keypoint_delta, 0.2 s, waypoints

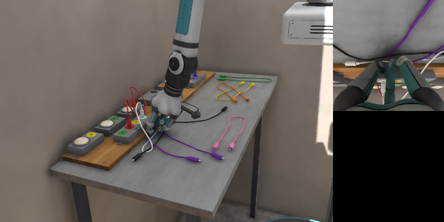R -49 460 953, -34 93 16, -93 -31 -21, 30, tips 0 20 116, -5 4 131, 15 23 147, 15 -16 88, -26 -7 147. Base. Camera 473, -2 38 92, 100 5 0

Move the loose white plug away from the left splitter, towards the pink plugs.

R511504495505502499497500498t500504495i490501489m500499500r497499505l501499500
